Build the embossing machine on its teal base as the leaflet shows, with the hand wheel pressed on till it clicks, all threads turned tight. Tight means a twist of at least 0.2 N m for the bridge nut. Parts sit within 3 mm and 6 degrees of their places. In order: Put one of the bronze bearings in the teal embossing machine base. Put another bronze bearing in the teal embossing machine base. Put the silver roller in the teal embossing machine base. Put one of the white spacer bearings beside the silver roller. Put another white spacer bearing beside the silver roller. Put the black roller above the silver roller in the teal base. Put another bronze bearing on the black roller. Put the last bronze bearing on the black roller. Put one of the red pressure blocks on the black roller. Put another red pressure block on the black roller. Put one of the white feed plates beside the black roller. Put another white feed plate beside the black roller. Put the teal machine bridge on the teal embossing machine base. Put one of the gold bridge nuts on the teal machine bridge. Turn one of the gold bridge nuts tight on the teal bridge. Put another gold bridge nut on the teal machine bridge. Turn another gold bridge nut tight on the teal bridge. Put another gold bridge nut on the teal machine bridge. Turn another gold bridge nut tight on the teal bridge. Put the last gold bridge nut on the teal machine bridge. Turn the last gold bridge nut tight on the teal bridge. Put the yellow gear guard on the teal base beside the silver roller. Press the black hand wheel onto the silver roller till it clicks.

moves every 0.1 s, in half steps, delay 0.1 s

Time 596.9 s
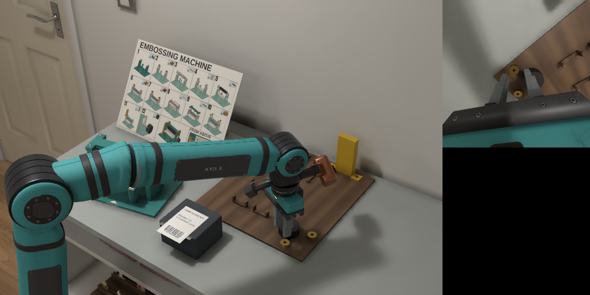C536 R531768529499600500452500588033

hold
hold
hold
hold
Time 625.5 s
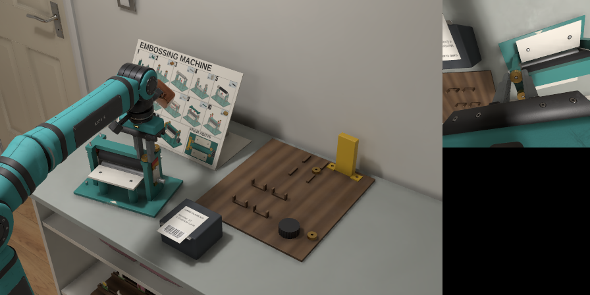C536 R441742577499600500424500565024

R498498498500646498500
R498498498498646498500
R498498498498646500500
R498498498498646500500
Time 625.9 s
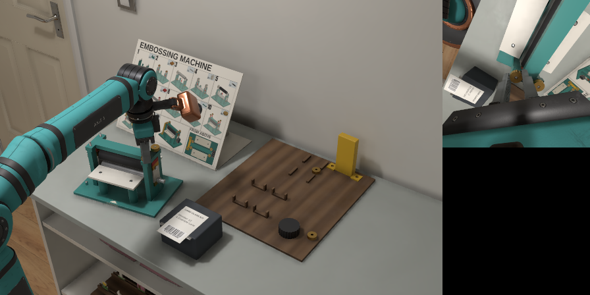C536 R441742577500600500486500599024

R498498498498646500500
R498498498498646500500
R498498498500646500500
R498498498500648500500
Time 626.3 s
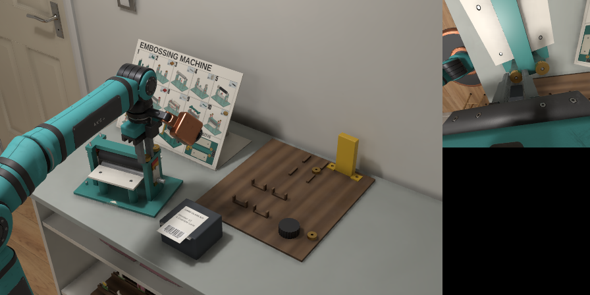C536 R441742577500600500571500571025

R498498498500648500500
R498498498500646502500
R498498498500634502500
R498498498500592502500
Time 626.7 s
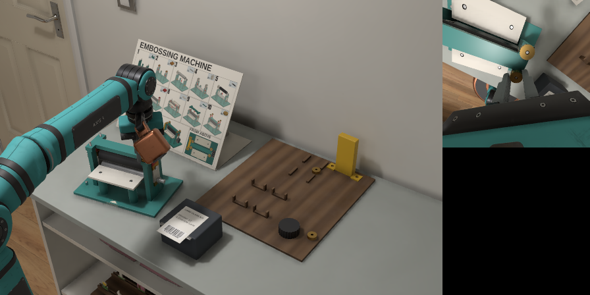C536 R441742577501600501600499506024

hold
hold
R498498500500506500500
hold
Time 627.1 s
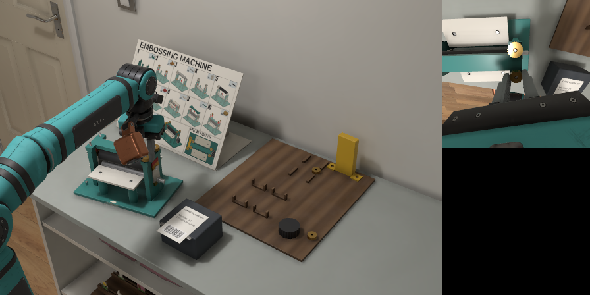C536 R441742577500600500597500477024

hold
R498498500500500500510
R498498498500500500509
hold
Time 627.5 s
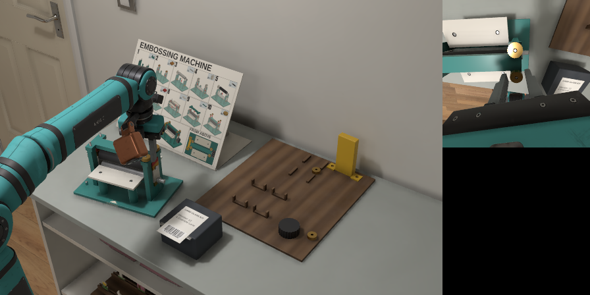C536 R441742577500600500597500476034

R498488498
R500476498
R511464494500496500500
R528458486500492500500
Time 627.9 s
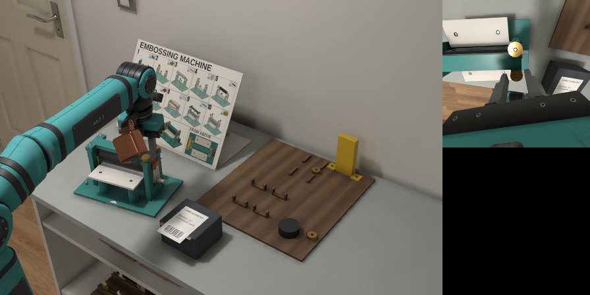C536 R441739577500600500597500476033

R559462474500486500500
R590474463500482500500
R617488452500478500500
R631500445500476500500
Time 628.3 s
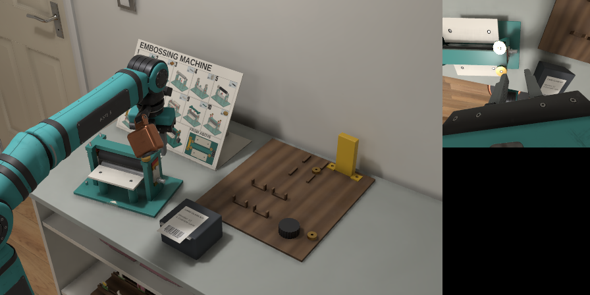C536 R454735572499600500599501486033

R638508443500474498500
R640512443500474498500
R640518443500474498500
R638522443498474498500
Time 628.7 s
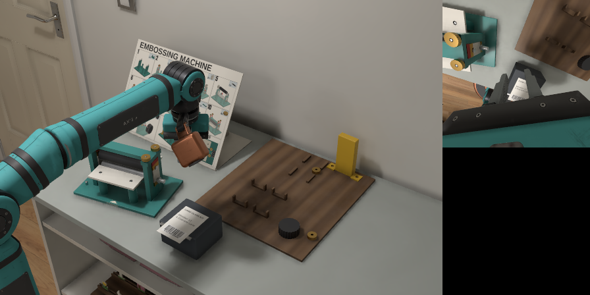C536 R476736563499600501600501501033

R637526444498474498500
R635528444498474498500
R635532444498474498500
R635536444500474498500
